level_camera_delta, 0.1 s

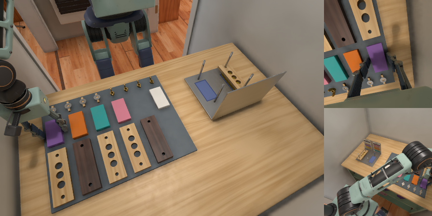R -347 569 258, -1 100 0, -92 -1 -40, 61. Base. Camera 605, 4 84 53, 100 -5 0

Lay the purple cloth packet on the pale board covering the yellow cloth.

R500503500500500500500 B500500500
